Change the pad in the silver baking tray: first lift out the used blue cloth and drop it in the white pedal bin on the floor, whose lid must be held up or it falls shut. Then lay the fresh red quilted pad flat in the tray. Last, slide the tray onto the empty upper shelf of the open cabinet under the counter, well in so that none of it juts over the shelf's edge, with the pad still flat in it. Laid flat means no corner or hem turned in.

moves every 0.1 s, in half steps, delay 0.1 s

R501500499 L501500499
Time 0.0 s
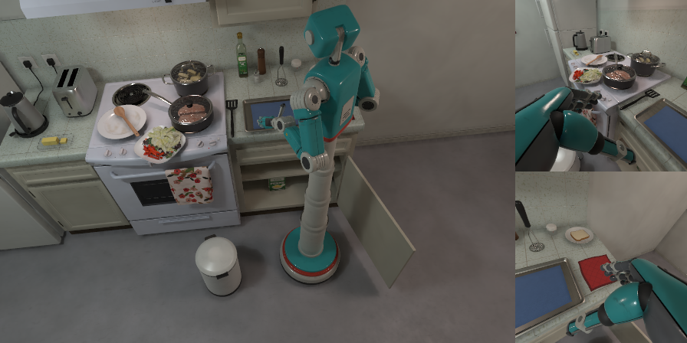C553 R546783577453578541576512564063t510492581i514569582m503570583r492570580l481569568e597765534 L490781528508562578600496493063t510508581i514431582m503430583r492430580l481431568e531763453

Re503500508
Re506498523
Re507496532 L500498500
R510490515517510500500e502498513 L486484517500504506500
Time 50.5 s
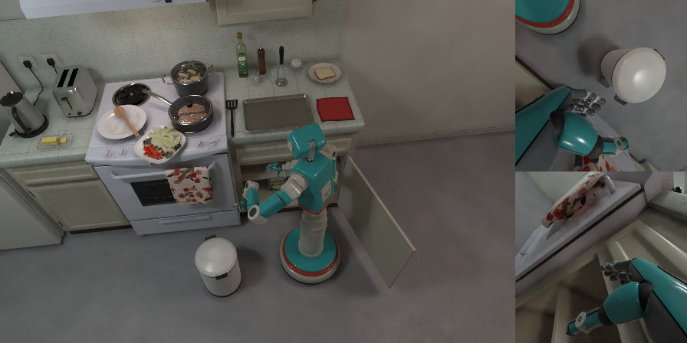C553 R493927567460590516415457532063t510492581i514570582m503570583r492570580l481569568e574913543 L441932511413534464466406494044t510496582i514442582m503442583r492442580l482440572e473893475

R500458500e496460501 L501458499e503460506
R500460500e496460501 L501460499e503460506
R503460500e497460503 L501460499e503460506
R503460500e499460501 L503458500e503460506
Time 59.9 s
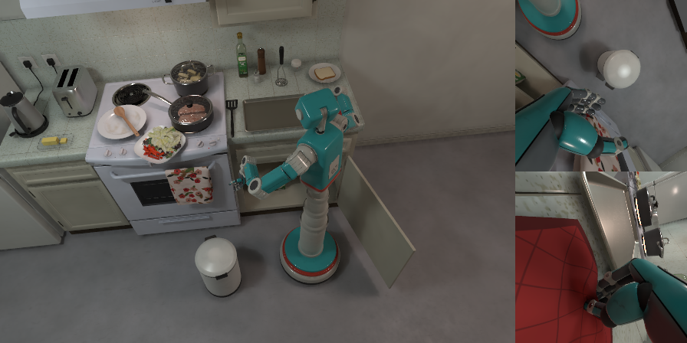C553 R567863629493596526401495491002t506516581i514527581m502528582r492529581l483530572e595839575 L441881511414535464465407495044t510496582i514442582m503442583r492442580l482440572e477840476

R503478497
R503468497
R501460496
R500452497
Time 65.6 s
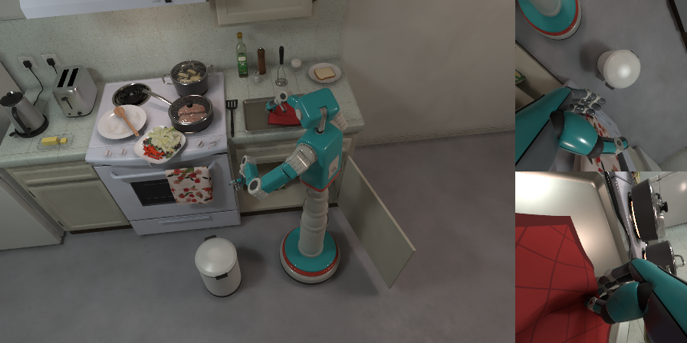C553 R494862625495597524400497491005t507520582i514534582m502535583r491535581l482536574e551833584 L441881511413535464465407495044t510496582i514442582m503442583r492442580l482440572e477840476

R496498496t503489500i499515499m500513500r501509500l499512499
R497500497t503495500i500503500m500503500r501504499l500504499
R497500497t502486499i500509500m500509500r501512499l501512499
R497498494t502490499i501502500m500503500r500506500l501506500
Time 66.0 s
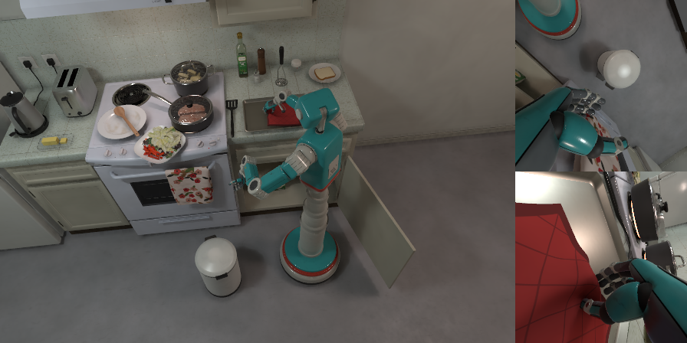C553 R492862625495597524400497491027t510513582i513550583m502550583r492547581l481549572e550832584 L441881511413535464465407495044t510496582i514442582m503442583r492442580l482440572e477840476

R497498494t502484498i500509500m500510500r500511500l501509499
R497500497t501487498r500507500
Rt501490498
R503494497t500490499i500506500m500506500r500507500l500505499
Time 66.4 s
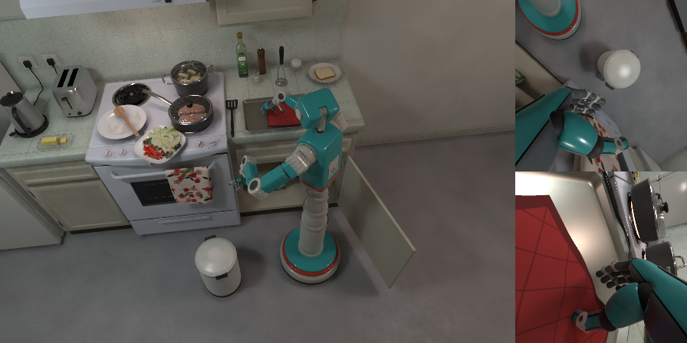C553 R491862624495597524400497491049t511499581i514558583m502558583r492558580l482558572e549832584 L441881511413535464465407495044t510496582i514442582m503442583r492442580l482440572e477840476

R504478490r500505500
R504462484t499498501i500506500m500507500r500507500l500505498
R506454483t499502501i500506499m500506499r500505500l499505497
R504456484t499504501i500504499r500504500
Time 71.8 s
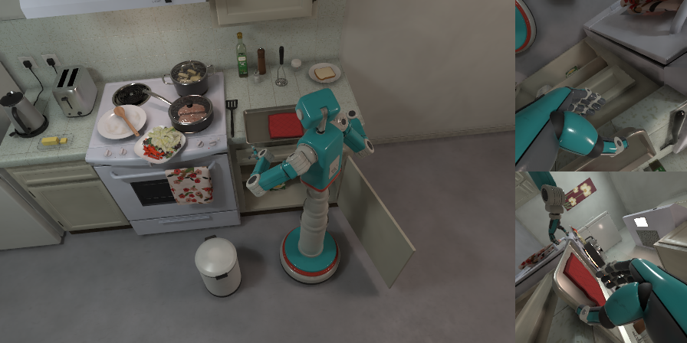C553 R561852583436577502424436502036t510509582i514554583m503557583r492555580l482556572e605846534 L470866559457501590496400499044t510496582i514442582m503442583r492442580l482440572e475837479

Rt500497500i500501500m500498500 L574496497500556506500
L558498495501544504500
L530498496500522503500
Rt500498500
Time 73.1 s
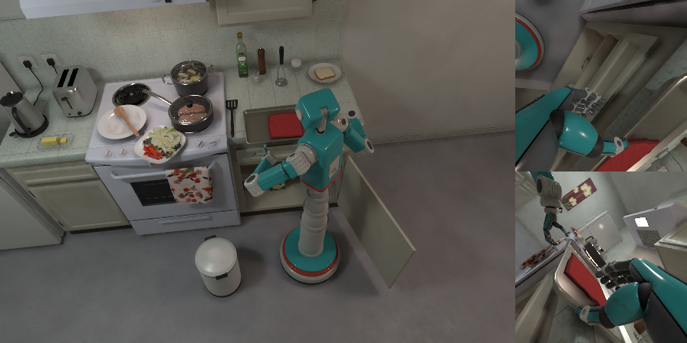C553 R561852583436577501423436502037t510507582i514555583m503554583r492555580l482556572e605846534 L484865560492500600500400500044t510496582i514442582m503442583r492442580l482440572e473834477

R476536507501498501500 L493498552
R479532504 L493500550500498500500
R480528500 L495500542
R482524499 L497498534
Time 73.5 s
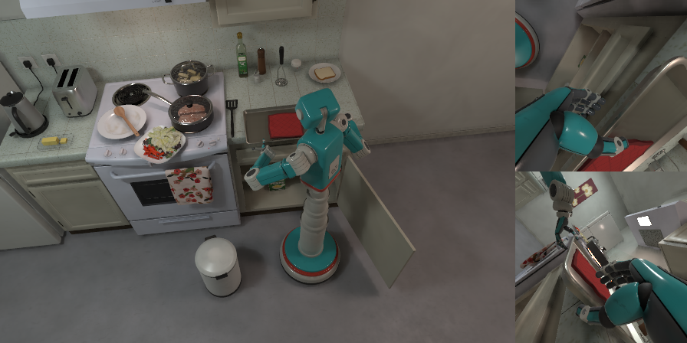C553 R556860585435576501424435501037t510507582i514555583m503554583r492555580l482556572e602849536 L483865570491500600500400500044t510496582i514442582m503442583r492442580l482440572e473835487

R489514497 L500498517
hold
hold
Rt500505500i500495500m500495500r500495500l500496500 Lt500495500i500506500m500505500r500505500l500504500
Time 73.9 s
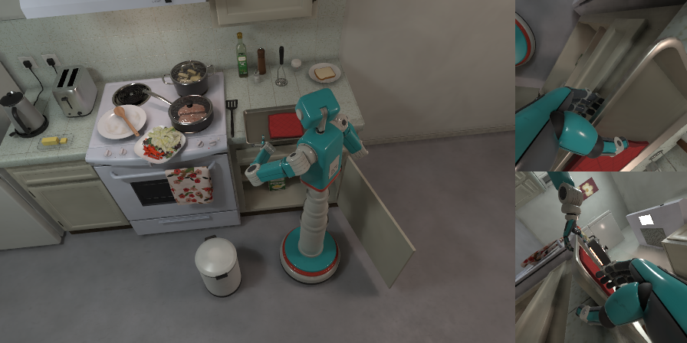C553 R553863585435576501424435501037t510507582i514555583m503554583r492555580l482556572e600850536 L482865575491500600500400500044t510496582i514442582m503442583r492442580l482440572e474834492

Ll500505500
Ri500495500m500495500r500495500l500496500 Li500506500m500505500r500505500
Rt500505500i500495500m500495500r500495500l500496500 Lt500496500i500505500m500505500r500505500l500504500
Rt500504500i500494500m500495500r500495500l500496500 Lt500496500i500505500m500505500r500505500l500505500
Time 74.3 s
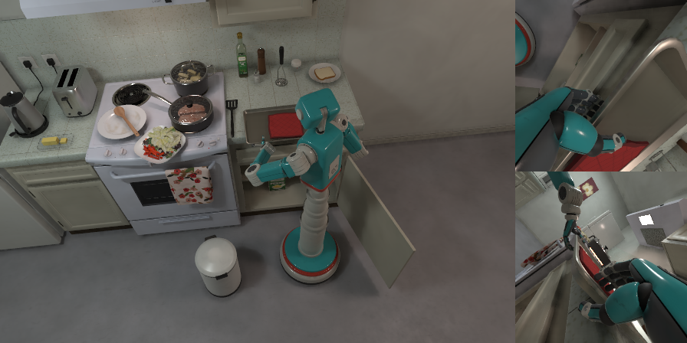C553 R553863585435576501424435501027t510512582i514550583m503549583r492550580l482552572e600850536 L482865575491500600500400500034t510492582i514449582m503447583r492447580l482446572e474834492

Rt500504500i500494500m500495500r500495500l500496500 Lt500496500i500504500m500505500r500505500l500505500
Rt500505500i500494500m500495500r500495500l500496500 Lt500496500i500504500m500505500r500505500l500505500
Rt500505500i500494500m500495500r500495500l500495500 Lt500496500i500504500m500505500r500505500l500505500
Rt500505500i500494500m500495500r500495500l500495500 Lt500495500i500504500m500505500r500505500l500505500
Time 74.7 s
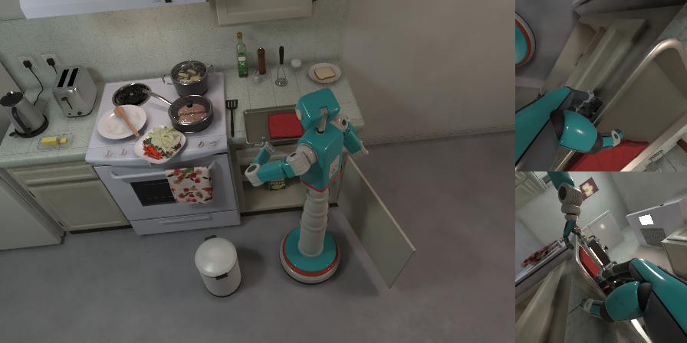C553 R553863585435576501424435501015t510517582i514542583m503543583r492544580l482547572e600850536 L482865575491500600500400500024t510487582i514454582m503453583r492453580l482452572e474834492

Rt500505500i500494500m500495500r500495500l500494500 Lt500495500i500504500m500505500r500505500l500505500
Rt500505500i500494500m500495500r500495500l500494500 Lt500495500i500504500m500505500r500505500l500505500
Rt500503500i500494499m500495500r500494500l500494500 Lt500495500i500504500m500505500r500505500l500505500
Rt500500499m500495500r500494500l500494500 Lt500495500i500504500m500505500r500505500l500505500
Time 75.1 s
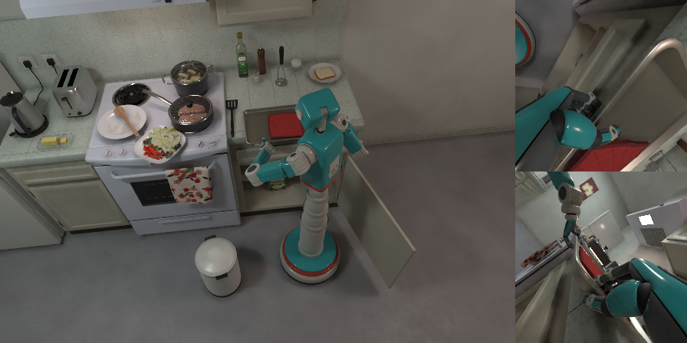C553 R553863585435576501424435501005t510521583i514536583m503537583r492538581l481540572e600850536 L482865575491500600500400500013t510482582i514459583m503459583r492459580l482458572e474834492

Rt500510497i499494498m500498499r500493500 Lt500495500i500504500m500505500r500505500l500505500
Rt503526487i499488494m500495497r501492498l501497499 Lt500501500i500505500m500505500r500505500l500505500
Rt506537474i498481488m501492494r501493496l502495498 Li500505500m500501499l500505500
Rt508539469i498479485m501491494r502491495 Lt500498499m500502499r500502499l500504500
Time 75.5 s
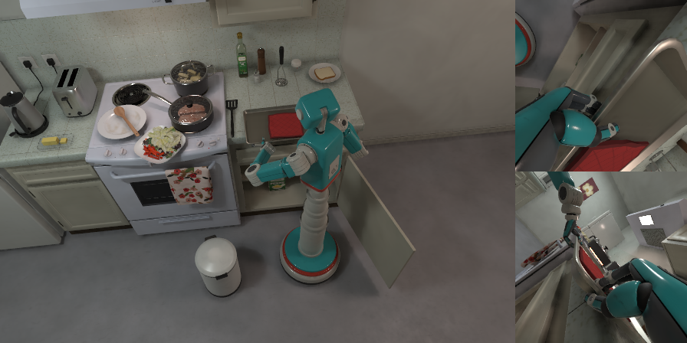C553 R553863585435576501424435501000t509523582i513531582m502533582r491533582l481538573e600850536 L482865575491500600500400500008t510481583i514463583m503463584r491463581l482463572e474834492

Lt502479492i499507496m500505497r501503499l501501500
Rt508537470i498480486l501495498 Lt505465480i498515491m501510495r501505498l501502499
Lt507462470i498521485m501513492r501507497l502504498
Rr503490495 Lt506468475i498522485m501514491r501509495
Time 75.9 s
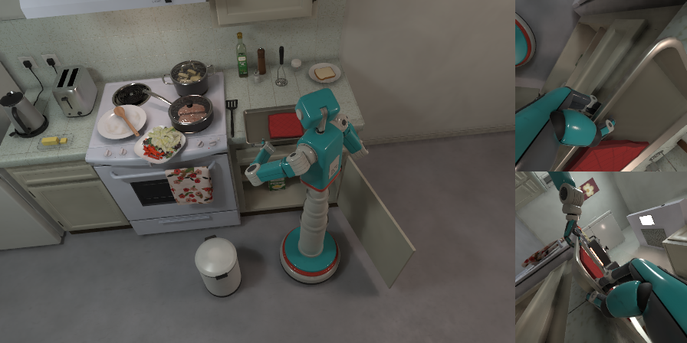C553 R553863585436577501423436501000t509524582i514531582m502533581r490533581l481538573e600850536 L482865575491501600500400501000t511473580i514464582m504464583r492464581l482464573e474834492

Lt505469477m499514491r502510495
Lt505470477m500514492
L500498497i498521486r502508496
hold
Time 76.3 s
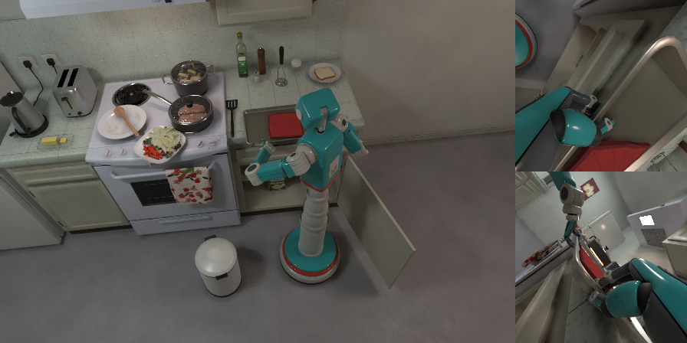C553 R553863585436576501424436501000t509524581i514530582m502533581r490533581l481538572e600850536 L482865575491502600501400502000t511473580i514465582m503465582r493464580l482465572e474834492

R500494497500502500500 L499496496
R499478496503502500500m501492495r504489494l500495499 L497480494508500497500
R493460490507500501500 L493460487513500498500
R474454478504496501500 L476452465511494500500t505470479l503505498
R453458468501490501500t509537470r505488494l502495499 L457452441507488499500
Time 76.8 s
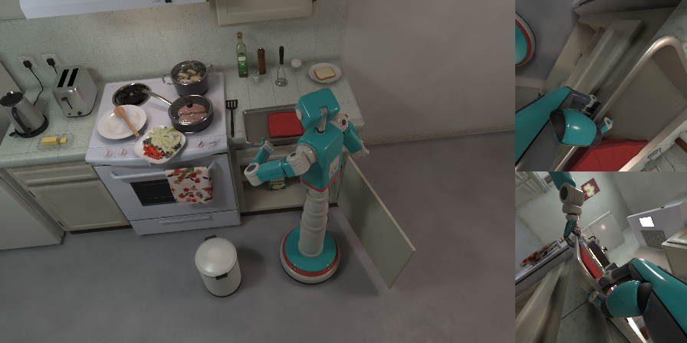C553 R552859584436577503423436499000t509524582i514530582m503532581r489533581l480537573e601850536 L481862574491499600500400499000t511472579i514464582m503464583r493464581l482464572e472833491

R440466467500484500500 L447464425506484500500
R435476469499482501500 L446474421506480500500
R432484472499480501500 L447482420506478500500
R432488472499478501500 L447486420506478500500t504471479r500509495l502505498
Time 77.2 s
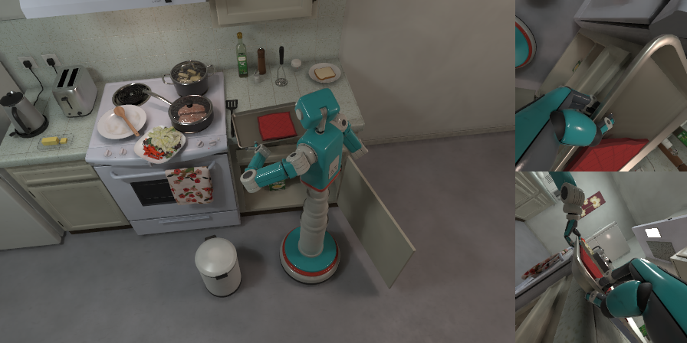C553 R540852578436577496424436490000t510524582i514530582m503532581r491533582l480537573e599851539 L471854560480499598501400499000t511472580i514464582m503464583r493463581l482464572e469827476

R430490471499478501500 L448490418506476500500
R430492468500480500500 L451490416506476500500
R433494465500480500500 L457494413506478500500t504472480i498523485
R439498459499478501500m500493495r503488493l501494498 L464496411506478500500
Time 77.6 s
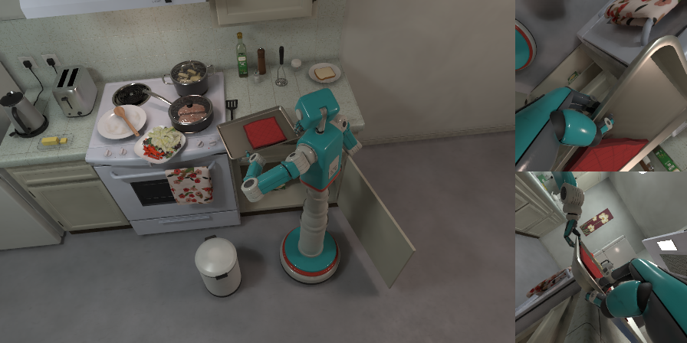C553 R525850571437577486427436477000t510524582i514530582m503532581r491533582l480537573e594854548 L459853542463499593502400499000t510472580i514464582m503464583r491464580l482464572e472821460

R452500452499480501500 L477498407506478500500
R464502448499482501500 L489500405506478500500
R473506445499482501500 L498504405506480500500t504472481
R476508442500482500500r503488492l503495498 L504506405507482501500
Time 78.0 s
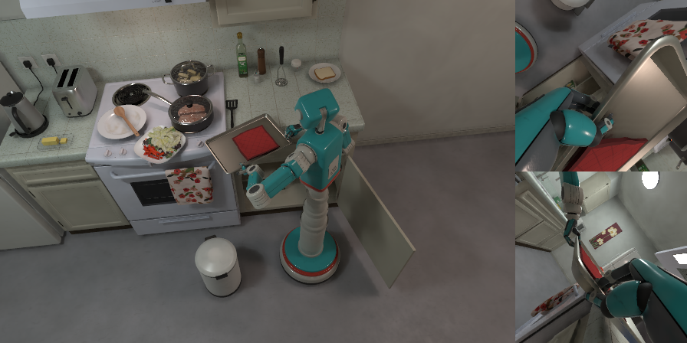C553 R513851561440576476431436466000t510524582i514531582m503533581r491533582l480535573e586856552 L454853522449499586501400500000t510472579i514464582m503464583r491464580l482464572e479811446

R478510439499482499500 L506508405507482501500
R480512438497482500500e474510480 L505510407504482501500
R475518439497482500500 L501514408504482501500
R470524439500484500500 L496520410506482503500
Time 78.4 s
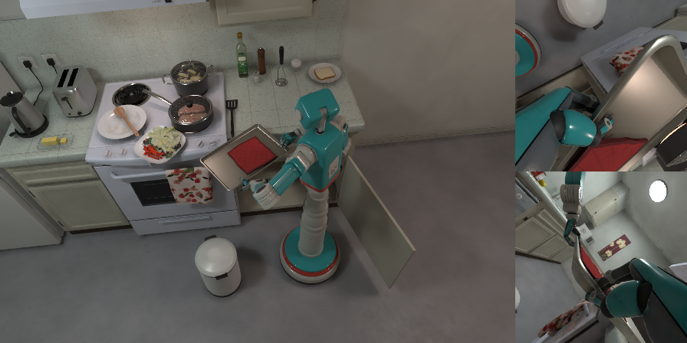C553 R508853548444576468437436457000t510524582i514531582m503533581r491533582l480535573e582858549 L454856500438499578501400500000t510472579i514464582m503464583r491464580l482464572e487800439

R466540444500486500500e474506489 L492538419506484503500
R467552451497488500500e480504497 L488552432506486503500
R476552465497492500500e487502504 L490550451506490503500
R484542476499496499500t507537471m500493496r504487492l504496498e492500509 L494536469
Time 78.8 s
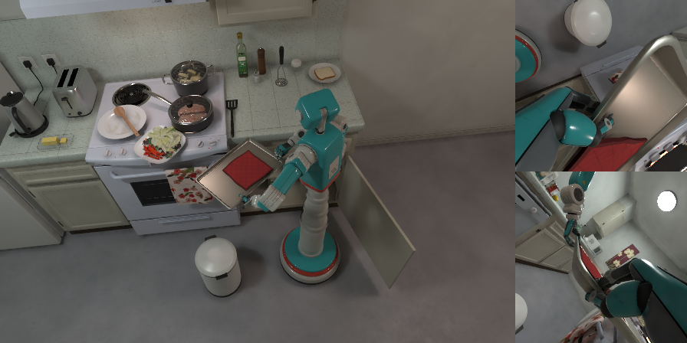C553 R500861535448576461443435450000t510524582i514531582m503533581r491533582l480535573e576859547 L452864482429499571501400500000t510472579i514464582m503464583r491464580l482464572e490800436

R494524489e494500509 L497518486506498503500t505472482m501515491
R503508497500500500500
Rm499492495r504486491l502497499
hold
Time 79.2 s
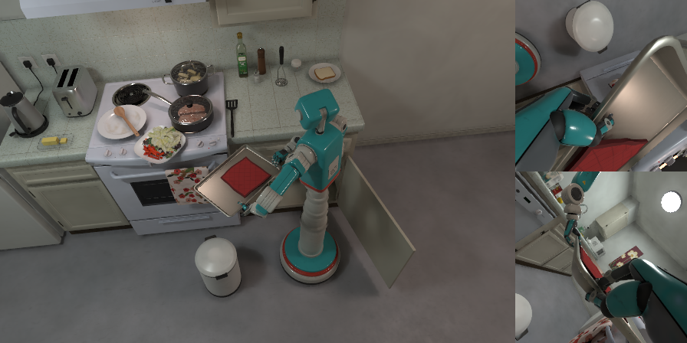C553 R498867532449576460444436448000t510524582i514531582m505532581r490533582l482536572e576859548 L451870478428499569501400500000t510472580i514464582m502464583r491464580l482464572e489803437

L503496500
R501502501m500493496r503487491l501497499 L503500500t505472481m502515491l502506497
R503508503e499508507 L501506501e494512503
R503516503e500516514 L503512503e493520504
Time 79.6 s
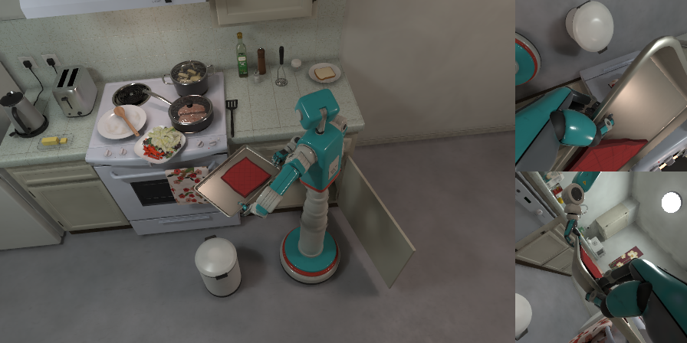C553 R498868532449576460444436448000t510524582i514531582m503533582r492533582l481536572e576859548 L451870477428499569501400500000t510472580i514464582m502464583r491464580l482464572e488803438

R503522503e500522514 L503518503e493524504
R504528501e500528511 L501524501e493530504
R504534501e500536508 L501532501e493538504
R504540501e499540510 L503538503e493544504
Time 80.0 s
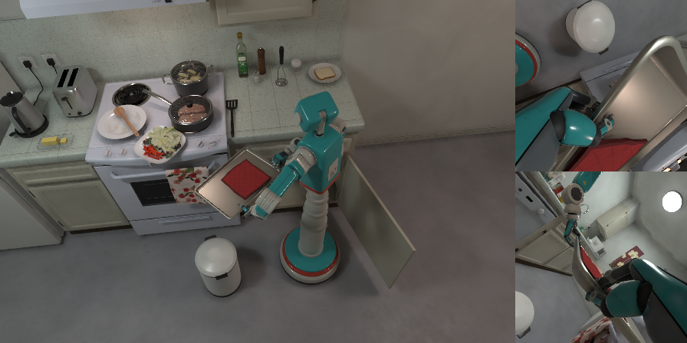C553 R498873532449576460444436448000t510524581i514531582m504533582r492533581l481536572e576864550 L451875477428499569501400500000t510472580i514464582m502464583r491464580l481464572e487808438

R504546501e500540511 L503542503e490548507
R504552501e500540508 L501548501e489552509
R504548501t508536471m500492494l502496499e499540507 L501546501e490550507
R503542503e499540507 L503538500e494544506
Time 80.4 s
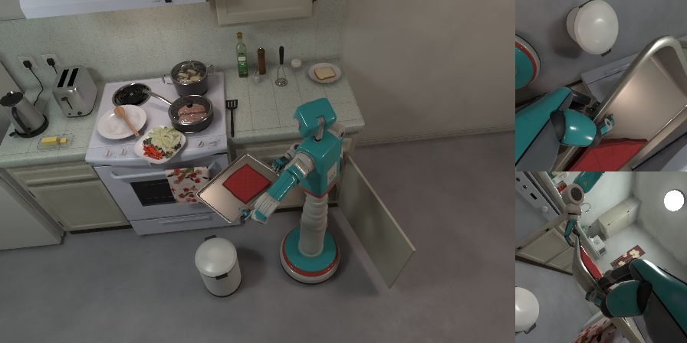C553 R498883532449576460444436448000t510524581i514531582m504533582r492533581l481536572e576872552 L451885477428499569501400500000t510472580i514464582m502464583r491464580l481464572e486817440

R504542501e499540507 L503536500e494542506
R504542501m501493496e499540507 L501538501e494544506
R503538503e499540507 L501536501e494542506
R503538503e497540506 L501536501e494542506
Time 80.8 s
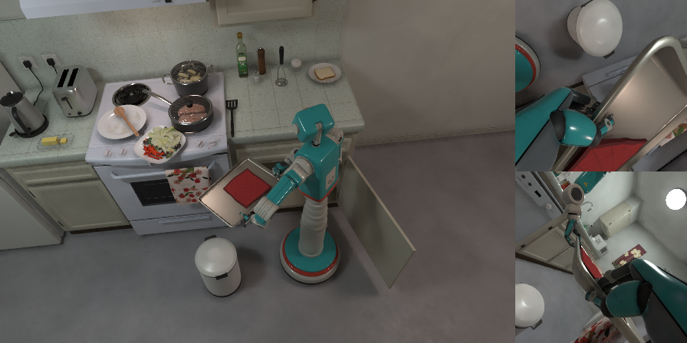C553 R498892532449576460444436448000t510524582i514531582m502533581r492533581l481536573e577881554 L451895477428499569501400500000t510472580i514464582m502464583r491464580l481464572e484826441

R504540501m502495497e497540506 L503538500e494544506
R503538500499500499500e499540507 L503536500e496542504
R503536500t507536472m502494496e497540506 L501534501e496540504
R503538503e499540504 L501534501e494540506
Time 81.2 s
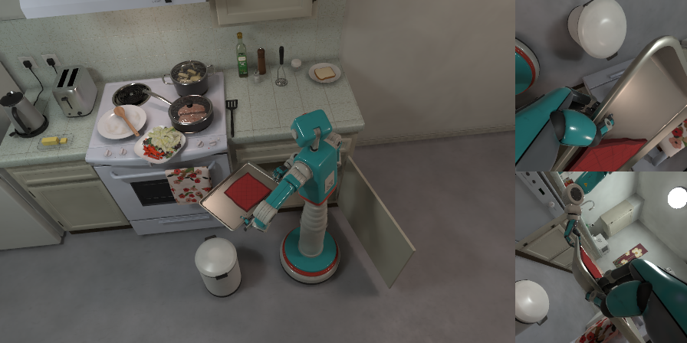C553 R498901532450577460444436448000t510524582i514531582m502533582r492533581l481536573e577890555 L451904477428499569501400500000t510472580i514464582m502464583r491464580l481464572e483835441

R503542503m500492495e500540506 L504538501e492544506
R504540501e499540507 L501538501e494544506
R504538501m499491494e500540506 L501536501e494542506
R503538500e500540506 L503534500e494542506
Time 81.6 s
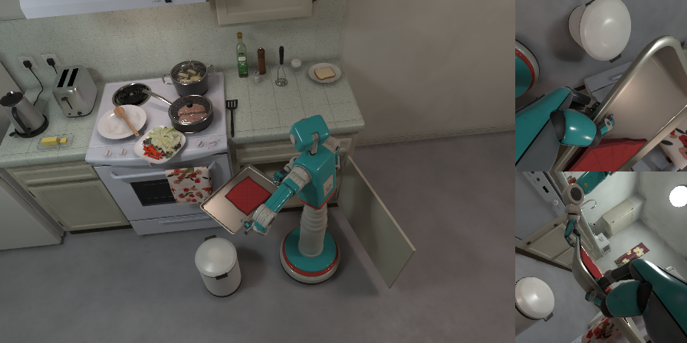C553 R498910532450577460444436448000t510524582i514531582m505533581r492533581l481536573e577898556 L451912478428499569501400500000t510472580i514464582m502464583r491464580l481464572e482843442

R503538500497502500500e499540507 L503536500e494542506
R503540503m500493496e499540507 L501540501e494546506
R503540503e497540506 L501540501504498501500e493546504
R503540500e499540504 L501536501e494542506
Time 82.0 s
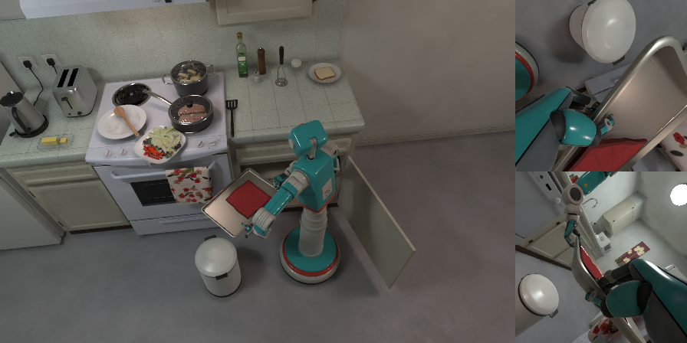C553 R498919532450576460443435449000t510524582i514531582m503533581r492533581l481537573e577907558 L451921477428499569501400500000t510472580i514464582m502464583r491464580l481464572e481852443

R503538500m498491494l501495498e499540504 L503534500506500503500e493542507
R504536501e497540506 L503534500e493542507
R503540503e499540507 L501538501e492546506
R501540501t508536472m500492495r503486491l502496499e497540506 L501538501e493546504
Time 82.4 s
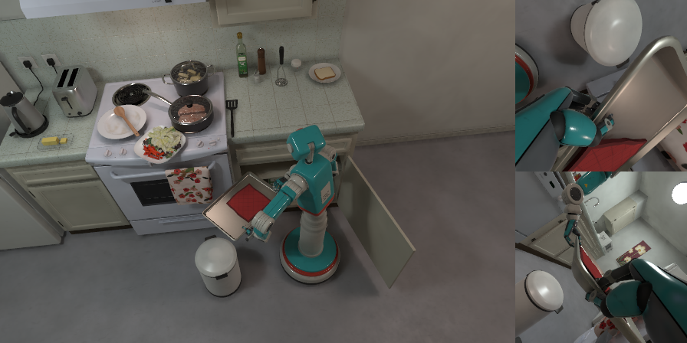C553 R498928532450576460443436449000t510524582i514531582m504533582r492533581l481536572e577916559 L451930477427500569501400500000t510472580i514464582m502464583r491464580l481464572e480860445

R503536500e497540506 L503536500e494542506
R503538500m500493496l503496499e499540507 L501536501e493544507
R503540503m501495497e499540507 L501538501e492546506
R501540501e497540506 L503538500e492546506
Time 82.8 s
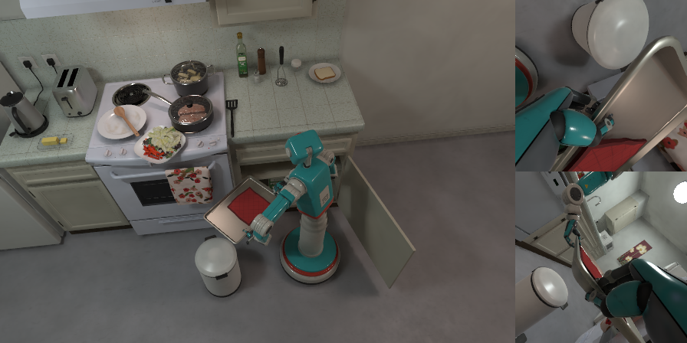C553 R498937532450576460443436449000t510524582i514531582m502533582r492533581l481536573e577924560 L451939478427500569501400500000t510472580i514464582m502464583r491464580l481464572e479869446

R503538500t507536472m499492494e497540506 L503538500e492544506
R503538500m501494497e499540507 L501536501e493544507
R503540500e499540507 L501536501e493544507
R503540500i498480487m500493496l501496498e499540507 L501536501e492544506
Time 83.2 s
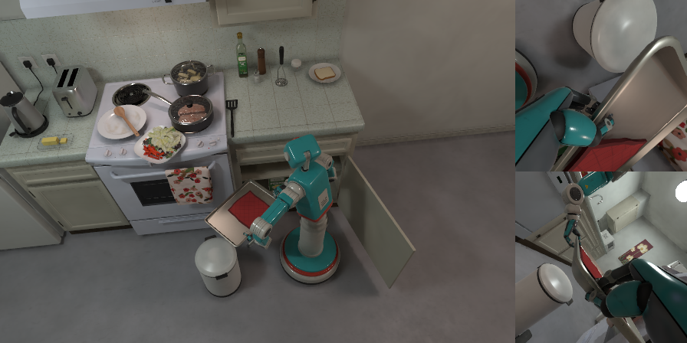C553 R498945532450576460443436449000t510524582i514531582m503533581r492533581l481536573e577933562 L451948478427500569501400500000t510472580i514464582m502464583r491464580l481464572e477878447

R501536501m502495497e497540509 L503536500e492544506
R501536501m501494496r503486490e497540509 L503536500e492544506
R503538500i498480486m499491493l502497499e497540509 L501536501e490546507
R503538500e499540510 L501536501e490546507
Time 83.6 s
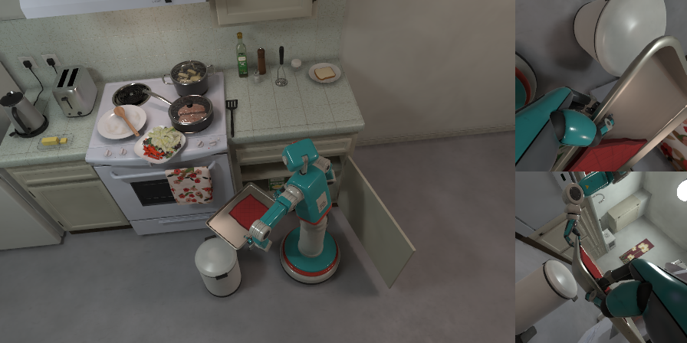C553 R498954532450576460443436449000t510524582i514531582m504533582r492533581l481536572e576941563 L451956477427500569501400500000t510472580i514464582m502464583r491464580l481464572e476886448

R501534501m501494496e497540511 L501534501e492544509
R501530501e497540509 L500528500e493538507
R503524500m500493496e497534509 L501522499e493532507
R503516500m498490493e499522510 L503514500e494526506
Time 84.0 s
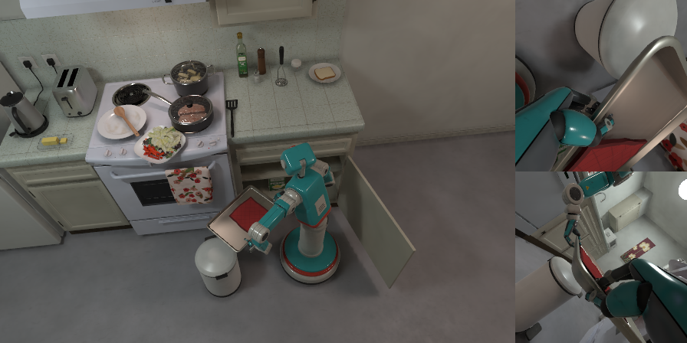C553 R498962532450576460443436449000t510524582i514531582m505533581r492533581l481536572e576950565 L451964478427499569501400500000t510472580i514464582m502464583r491464580l481464572e474894450

R503508500e497510511 L501508501t504471481i498523484r502510495l503505498e496520501
R501502501501502501500m500493496 Le500514500
L503498500506500503500
hold
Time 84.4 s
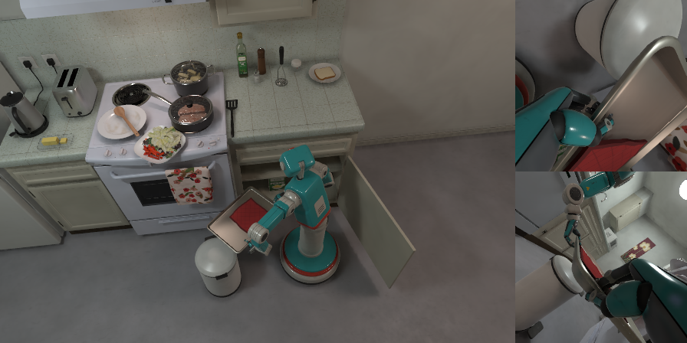C553 R498964532449577461444436448000t510524582i514531582m503533581r492533581l481536572e576953567 L451967478427499569501400500000t510472580i514464582m502464583r490464580l482464572e473897451

R503500500497500500500m499491494
R503500500 Lt505471480r504511495
R506498503 L503498503
R520498511499502499500m500492495 L514498514507502504500r502510495l502505498
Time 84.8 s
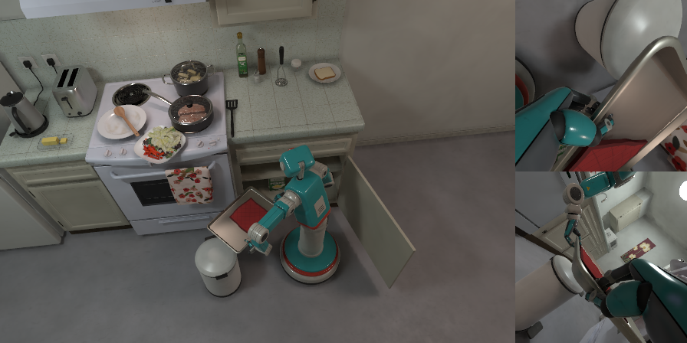C553 R498965532449576460444435448000t510524582i514531582m504533581r492533581l481536572e576953567 L451967478427499569501400500000t510472580i514464582m502464583r491464580l482464572e473897451

R538498521496504499500 L529498528509504506500r499507496
R563498536496508499500m500493496 L548498545510506504500
R580500545499510499500m501494497 L563496559507508504500r501509495
R585500547499512499500m500493495e577412528 L567496563506510503500r500508496l503505498
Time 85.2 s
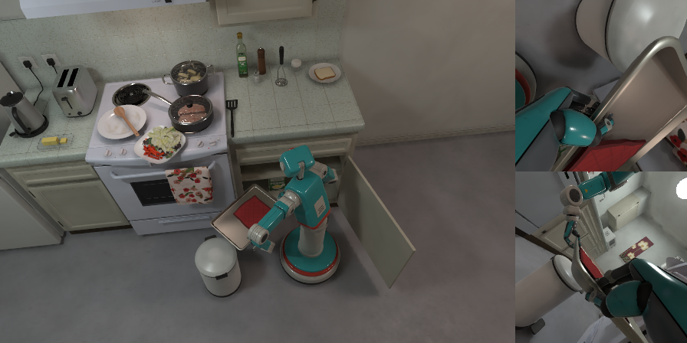C553 R506964536449576460442435451000t510524582i514531582m503533582r492533581l481536572e584947572 L457967483429497570502400498000t510472580i514464582m502464583r493463580l481464572e473899451

R587500546499514499500m499490492e576416497 L566496565504512501500
R587500543497516500500e573426465 L563498567504514501500
R588502539497516500500 L560502570506518503500
R589504535499522501500t508536472m500493496 L556502575506522503500
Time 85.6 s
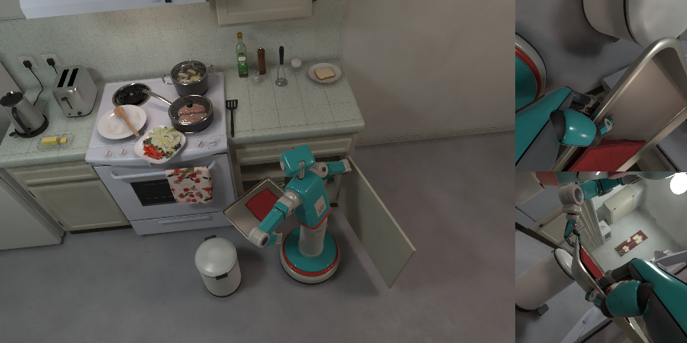C553 R524964546446576465438435456000t510524582i514531582m503533581r492533581l481537573e600929573 L471967498435498576501400498000t510472580i514464582m502464583r492463580l482464572e473908450

R592504532499526501500i498481487m500495497e544452395 L554502579507524501500
R594502528500530500500e526462382 L550500583507528501500
R592500518499532499500e506476374 L546498584506532503500
R584502509499532499500t509535473i498479485m502495497e491488387 L540496585506534503500
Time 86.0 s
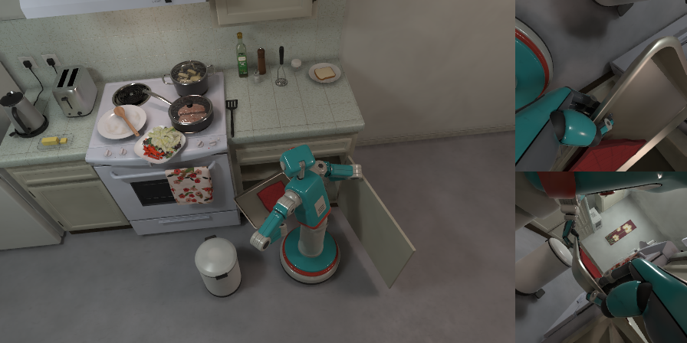C553 R542965554440576475432435467000t509525581i514532582m501534582r491534581l481537573e610918552 L482968515449498586501400498000t510472580i514464582m502464583r492463580l482464572e474921453

R572504507499534499500e481494405 L533498583506534500500
R557506508497534500500e477504429 L523502588508534500500
R541512512497534500500t508534474m501492496e477514449 L513506592508532500500
R523520525497528500500e483526478 L502514595506528500500
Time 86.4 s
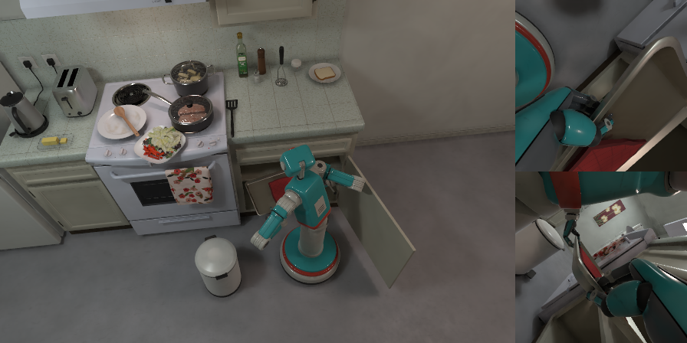C553 R557966557436576490425435484000t510525581i514532582m502534582r491535581l481537573e608916531 L489968533471498596500400498000t510472580i514464582m502464583r492463580l482464572e474932461

R507524538497524500500 L492520596506524500500
R493528550497518500500i498479486m502495497 L485522595508520500500
R488532558499514501500e487556527 L480526592508514500500
R488534569e485562541 L482530592507508499500
